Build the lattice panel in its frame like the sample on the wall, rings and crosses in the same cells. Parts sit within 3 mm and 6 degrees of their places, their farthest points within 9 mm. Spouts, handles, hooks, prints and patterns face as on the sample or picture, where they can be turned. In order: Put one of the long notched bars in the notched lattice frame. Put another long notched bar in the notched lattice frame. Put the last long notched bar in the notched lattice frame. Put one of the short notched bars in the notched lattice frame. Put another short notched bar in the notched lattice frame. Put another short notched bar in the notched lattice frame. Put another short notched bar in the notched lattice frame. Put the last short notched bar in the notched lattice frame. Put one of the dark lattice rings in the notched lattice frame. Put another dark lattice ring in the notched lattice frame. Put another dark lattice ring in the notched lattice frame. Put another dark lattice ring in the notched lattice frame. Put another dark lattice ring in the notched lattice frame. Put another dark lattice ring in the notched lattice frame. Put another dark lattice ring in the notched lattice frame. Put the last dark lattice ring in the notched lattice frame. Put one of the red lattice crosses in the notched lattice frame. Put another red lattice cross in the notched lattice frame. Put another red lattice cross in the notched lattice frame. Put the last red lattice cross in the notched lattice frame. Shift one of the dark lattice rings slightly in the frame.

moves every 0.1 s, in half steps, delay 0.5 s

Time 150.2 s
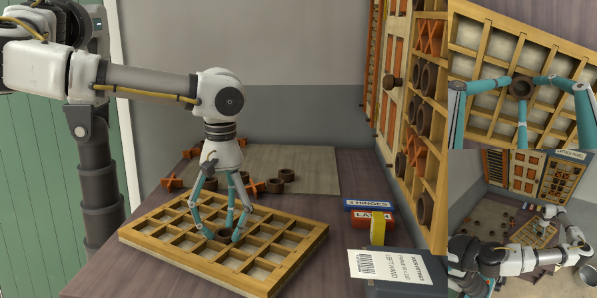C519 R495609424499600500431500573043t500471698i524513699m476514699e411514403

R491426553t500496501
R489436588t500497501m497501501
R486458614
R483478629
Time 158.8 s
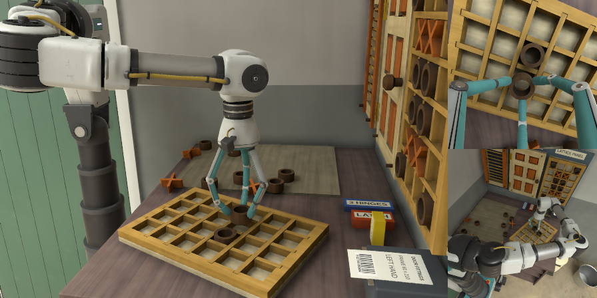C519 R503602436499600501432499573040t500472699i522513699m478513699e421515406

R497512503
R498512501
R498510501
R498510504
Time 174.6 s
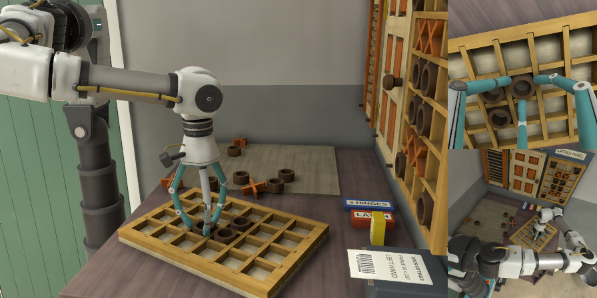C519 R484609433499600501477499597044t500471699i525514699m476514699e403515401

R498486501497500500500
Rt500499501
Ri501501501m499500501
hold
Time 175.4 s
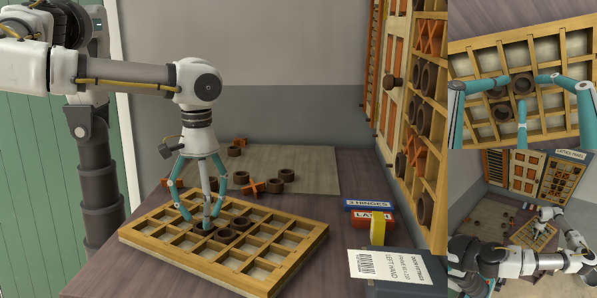C519 R484604432500600500477500597050t500469699i527515699m473516699e402514401

Rt500510497i487492496m513492496
Rt500503500i497498500m503498500
Rt500506499i494497499m506497499
Rt500511497i487493496m512493496
Rt500499501i502501501m498501501
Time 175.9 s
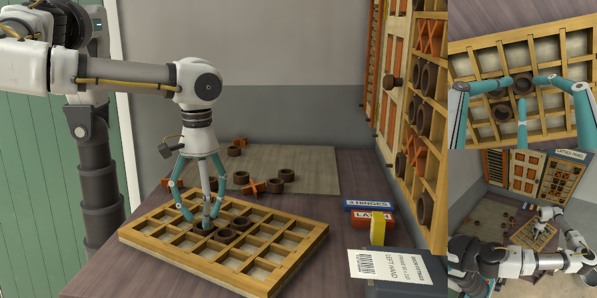C519 R484604432500600499477501597036t500477700i521512700m479513700e402514401

R497500503t500495502
R497504503502500499500
R497508503
R497510503
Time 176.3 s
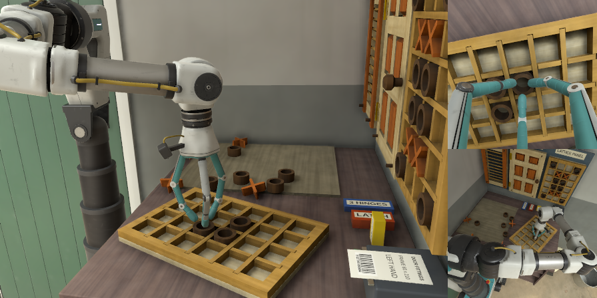C519 R484604432500600499477501597022t500482698i515508698m485508698e402514401

R498510501
R500510503
R500512503
R500516503
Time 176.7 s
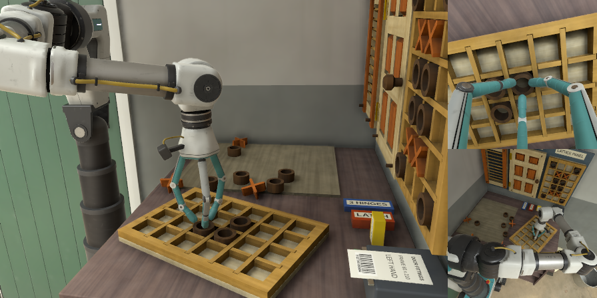C519 R483605433500600500477500597027t500480699i517510699m483510699e402514401

R498498501i500501501m499501501
hold
hold
Ri500501501
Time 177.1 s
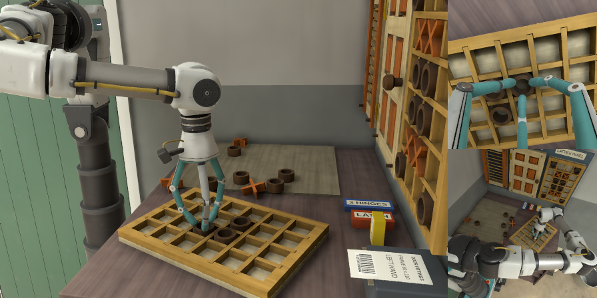C519 R483607433500600500477500597027t500480699i518510699m483510699e402514401

Ri500501501m498501501
hold
R500492503
R500476503
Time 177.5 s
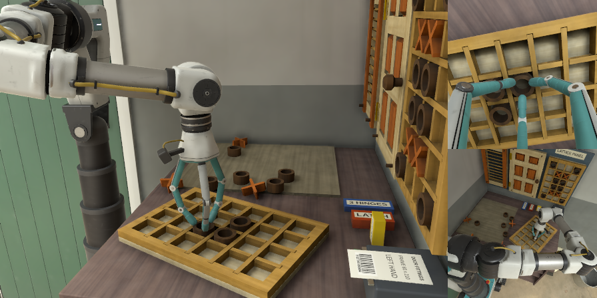C519 R483607433500600500477500597028t500479699i518510699m483510699e402514401

R498458514t500495500i505503500m495503500
R497440538t500490500i509505499m492505499
R499438570t500486500i512507499m489507499
R500452600
R499472621
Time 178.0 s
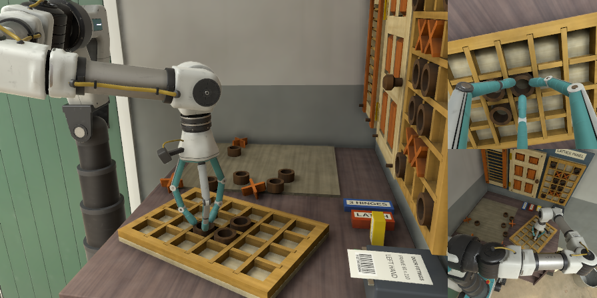C519 R483606432500600500477500597028t500480699i517510700m482510700e402514401

R500488631498502501500
R499494634m499500500e579512521
R499498634501502502500
R499498634501502502500
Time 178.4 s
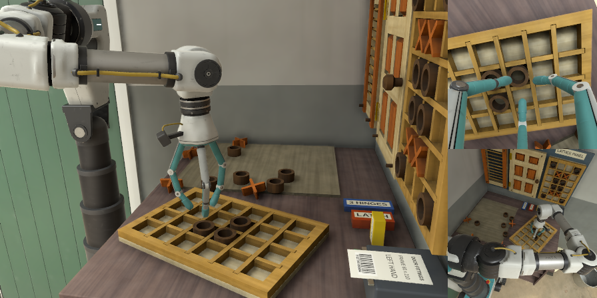C519 R483599436501600500477500597043t500472700i524514700m476514700e403513401

R498500632
R499504629500502500500
R500512618
R499522598e567520541
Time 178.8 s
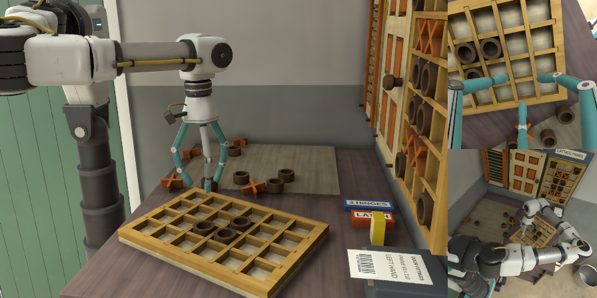C519 R484595460500600499478501598058t500465699i530518699m470518699e416515404

R498530565
R498528535
R497518515
hold
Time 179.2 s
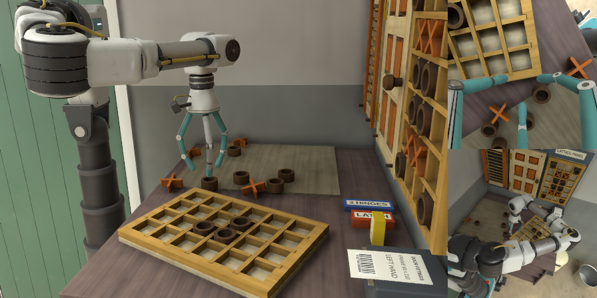C519 R484595483500600499479500598058t500465699i530518699m469518699e433519411

hold
hold
R498498501500502500500
hold
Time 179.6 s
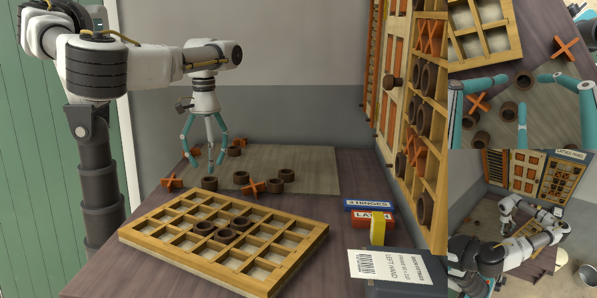C519 R484600496500600499480501598058t500465699i530518699m469518699e444523418

R498502501
R498514501
R498526501
R500532503500502500500
R500532503
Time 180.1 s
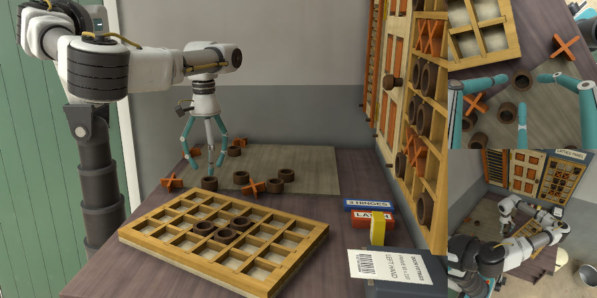C519 R484601497500600500480500598058t500465699i530518699m469518699e444523419

R500530503
R498522501
hold
hold
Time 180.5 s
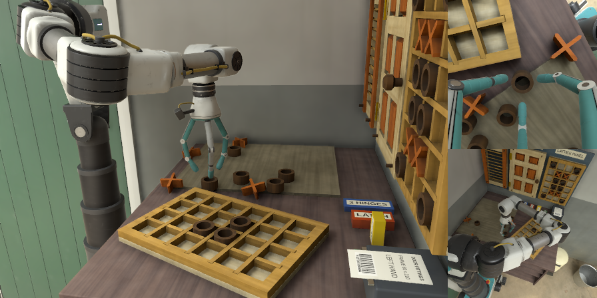C519 R484603497500600500480500598058t500465699i530518699m469518699e444524419

hold
Rt500505500i496497500m504498500
Rt500511500i491495500m509495500
Rt500503500i497498500m503498500
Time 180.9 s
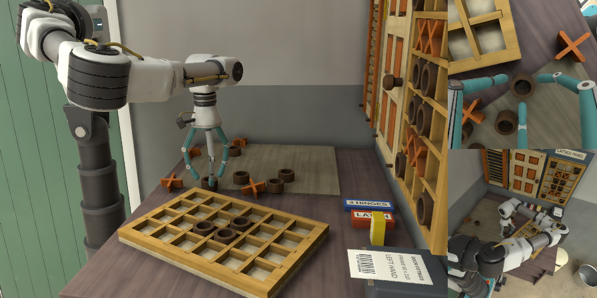C519 R485609497500600500481500598058t500465699i530518699m469518699e443527419

Rt500507498i491495498m509495498
Rt500510497i487492496m514492496
Rt500512497i486492496m514492496
R498492504t500510498
R498476504
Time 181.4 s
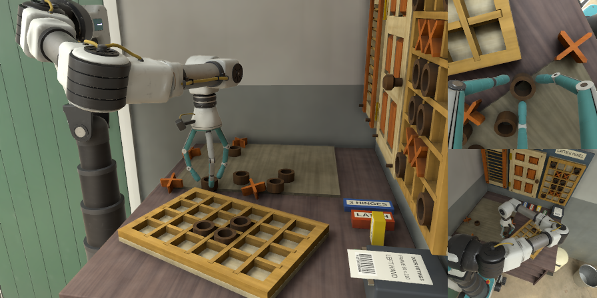C519 R485609497500600500481500598049t500470700i527516699m473516699e443527419

R500452500m512492497
R499426493
R503412472
R507414441500498500500
